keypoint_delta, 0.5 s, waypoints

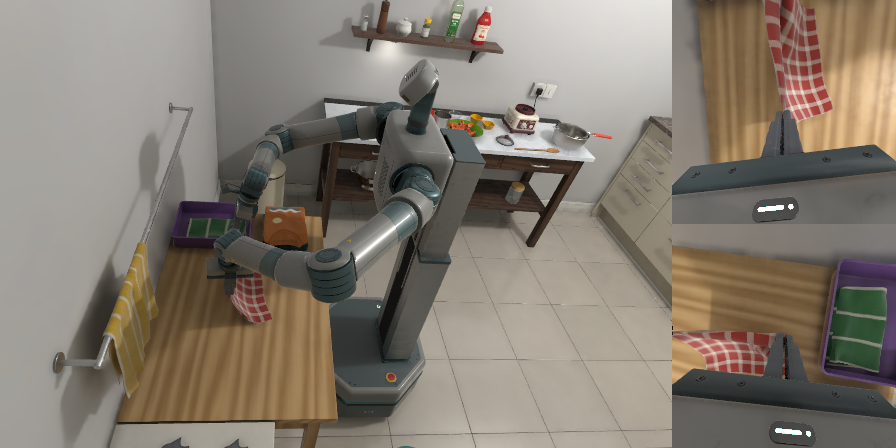R -226 1090 1137, -31 94 -16, -12 12 98, 5. L -186 1086 908, -8 97 23, 98 3 20, 2. Base. Camera 1238, 9 65 76, 99 -13 0

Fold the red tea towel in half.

R559442494505500496504501505 L563438495488501498497499500 B500500500
